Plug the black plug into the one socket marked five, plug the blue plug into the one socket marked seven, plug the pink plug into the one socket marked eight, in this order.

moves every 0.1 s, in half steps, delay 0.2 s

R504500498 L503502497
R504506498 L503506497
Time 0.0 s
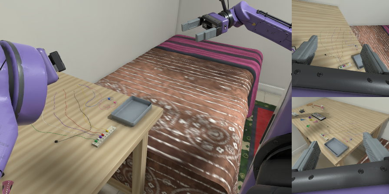C533 R540550439409528469465492593094e659558411 L445545336463539584584476548094e485544209

R504520498e491506510 L503520497e492504508
R503540497e493524510 L502538499e492520508
R501556497e493540510 L502556499e492538508
R501564497e493546510 L502564499e492544508
R501564497e493546510 L501564497e493546505
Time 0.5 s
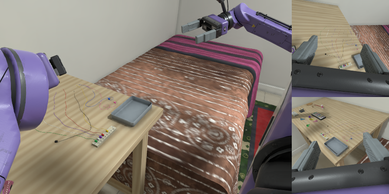C533 R540552439409528469465492593094e659560410 L445547336463539584584476548094e485546209

R504560498e493544510 L503560497e493544505
R504552498e491542510 L503554497e492540508
R504538498e490536513 L503540497e491534509
hold
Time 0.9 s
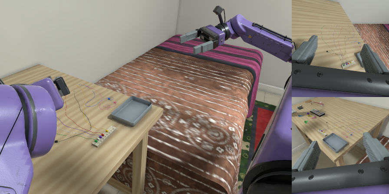C533 R540562439409528469465492593094e660569410 L445557336463539584584476548094e485555209

hold
hold
hold
L504502498
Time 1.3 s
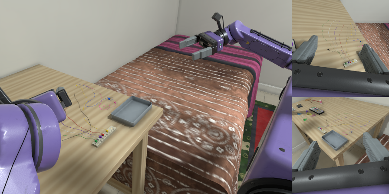C533 R540567439409528469465492593094e659575411 L445562336463539584584476548094e485561209

hold
R501502497500500500460 L502502499500500500460
R494504492500498500460 L500510504498502501460
R482508484500496500460 L497520512495506502460
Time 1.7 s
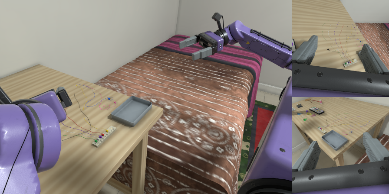C533 R540567439409528469465492593094e659575411 L445562336463539584584476548094e485561209

R464514472500492500473 L491540528488512503468
R445520459499488498500 L486558541482518504500
R426528445499484498500 L479578555476526506500
R410532435497482499500 L475592566473530508500
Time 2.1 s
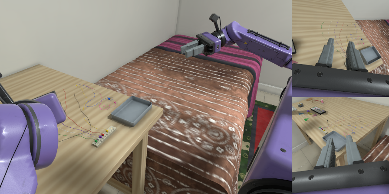C533 R536568436410528466463492592027e658573412 L444566339466542584586479546030e483559210

R403536429497480499500 L471602572468532507500
R400536428497480497500 L470604577468534507500
R400538428498480496500 L470604577468534507500
R398536427498480496500 L472604576469534509500
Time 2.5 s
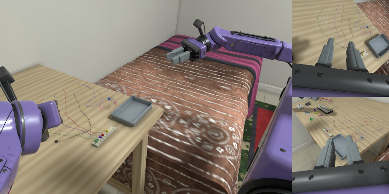C533 R521573426415528456453494588027e651563420 L440580350478554581593488534029e476547221

R397538425499480498500 L474602570471532508500
R397536425497480499500 L479598562475528507500
R399536425497480499500 L483588547480522504500
R399534425497480499500 L490576533486516504500
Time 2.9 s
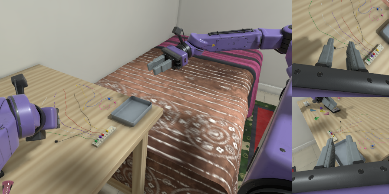C533 R504579415421530446443496582027e633549427 L435597363490567573599497517029e467541240

R398534423497480499500e357504509 L497560517
R398534423497478499500 L501544506
R397534425497480499500 L501528502
R400534426497480499500 L502516499
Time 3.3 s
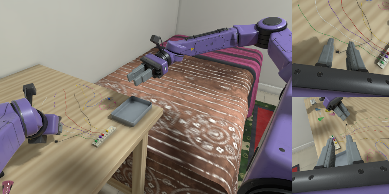C533 R488585404428530437433498575027e612545431 L433609368495573569600500508029e463544253

R406532430497482499500
R418528438497484499500
R437522451498488501500
R455514463500490500500
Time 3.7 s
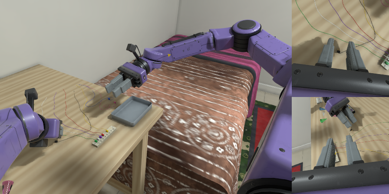C533 R471590393437530428425499566027e590548428 L433612368495572569600500508029e463546254

R475508478
R488504488500498500500
hold
hold
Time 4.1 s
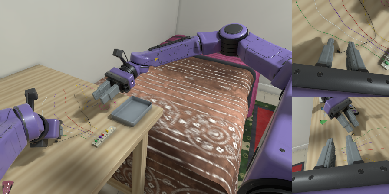C533 R463593387441530425421500562027e578550424 L433612368495572569600500508029e463546254

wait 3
R504500500
R506502499 L505502496
hold
hold
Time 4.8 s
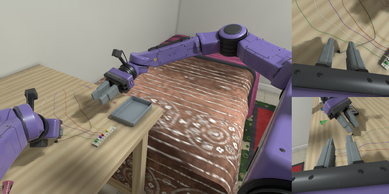C533 R463593387441529425422500562027e577551424 L433612368495572569600500508029e463546254

hold
hold
L504506498500500500495
L504512498
L502520499500498500495
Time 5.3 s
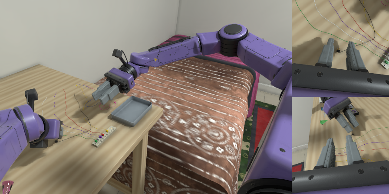C533 R463593387441529425422500562027e578551424 L433612368495572569600500508029e463546253

L502526499
L502526499501498502496
L504524498
L504518498
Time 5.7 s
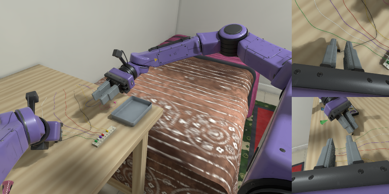C533 R463593387441529425422500562027e578551424 L433615368494572569600500509020e463547254

L504512498
hold
hold
hold
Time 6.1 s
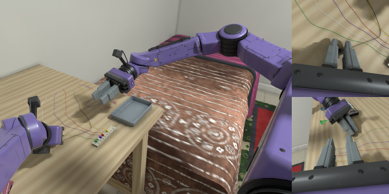C533 R463593387441529425422500562027e578551424 L433618368494572569600500509016e462548254

L504500498500500500495
hold
L504500498500500500497
hold
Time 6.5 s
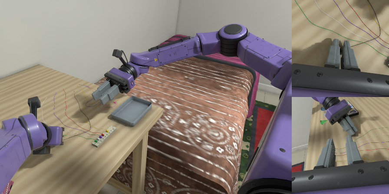C533 R463593387441529425422500562027e578551424 L433618368494572569600500509011e462548255

L502502499500500500497
hold
hold
hold
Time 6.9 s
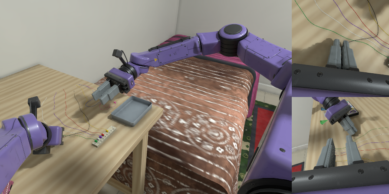C533 R463593387441529425422500562027e578551424 L433618368494572569600500509007e462548254

L504494498
L504484498
L504466498
L506450499500502500500
L512440503502508499500
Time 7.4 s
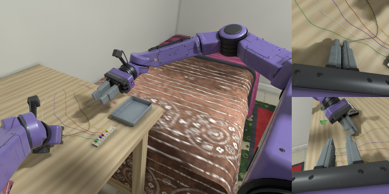C533 R463593387441529425422500562027e578551424 L433617368494572569600500509007e462548254

L518436507500514500500
L530440513500524500500
L541446519500534500500
L553456525502542499500
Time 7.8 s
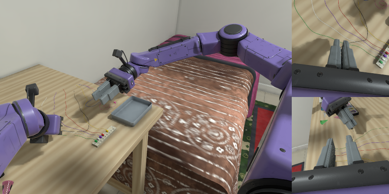C533 R463593387441529425421500562027e578551424 L434607369497572569600500504007e463545253

L558460527502548499500
L559462529502550499500
L562464527502550499500
R499506494 L562464527502550499500
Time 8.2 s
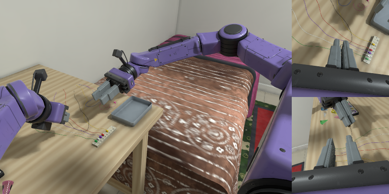C533 R463593387441529425422500562027e578551424 L442600373513572568598500481007e463546255

R495510489 L561464525502550499500
R489516481 L554466522502546499500
R485520476 L547472518502540499500
R484520474 L537478514500532500500
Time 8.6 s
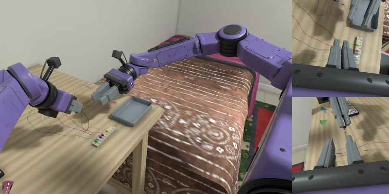C533 R463594386441529425421500562027e577551424 L452593378532571562589500454007e462547261

R484518474 L528484509500522500500
R489510481 L518490505
R494506487
R499502492 L504500498500502500500
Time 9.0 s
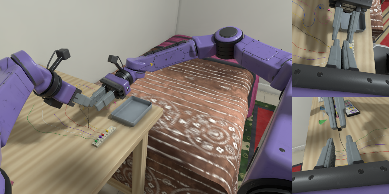C533 R460597382441529425421500562027e574553422 L457590380543571556580500440007e462546268

hold
hold
hold
R502500499503500497495
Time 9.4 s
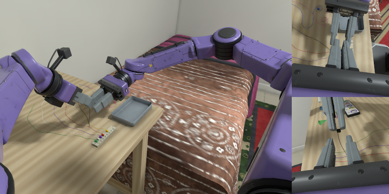C533 R459597381441529425421500562027e573553422 L458589380544571555579500438007e462546269

R501500497508500494500
R501498497518500487495 L504500498
R500498496527500482500
R500496496531500475500
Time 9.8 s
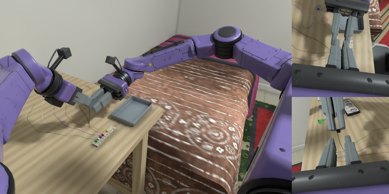C533 R459597381441531425421500562022e572552421 L458589380544571555579500438007e462546269

R501496497534500474500
R501494497534500474500
R501494497534500474500
R501496497530502478500
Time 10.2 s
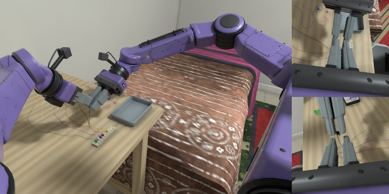C533 R458596381447551432421500562016e569542417 L458589380544571555579500438007e462546269

R500496496523502483500
R501498497517502488500
R501498497510500493500
hold
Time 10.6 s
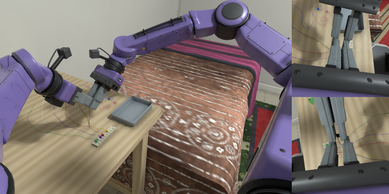C533 R458595380453566441422500562016e565532409 L458589380544571555579500438007e462546269

hold
R504502498502500499500
hold
R504502498500500500495
